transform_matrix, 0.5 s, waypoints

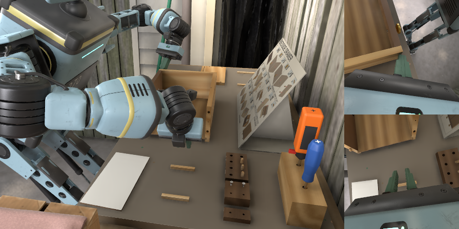R 521 -223 94, 0 56 -83, 100 0 0, 20. L 356 246 136, -28 -53 -80, -88 47 0, 0. Base. Camera 618 -916 551, -16 87 -46, 98 18 0
right matrix: -0.003 1.000 0.001 0.521 0.829 0.002 0.559 -0.223 0.559 0.003 -0.829 0.094; gripper: 0.020
left matrix: -0.375 -0.883 -0.283 0.356 -0.703 0.470 -0.534 0.246 0.604 -0.002 -0.797 0.136; gripper: 0.000
base: 0.000 0.000 0.000

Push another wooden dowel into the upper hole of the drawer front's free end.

right matrix: -0.004 1.000 0.009 0.636 1.000 0.003 0.015 -0.215 0.015 0.009 -1.000 0.098
left matrix: -0.375 -0.883 -0.281 0.357 -0.702 0.469 -0.537 0.246 0.606 -0.004 -0.795 0.136
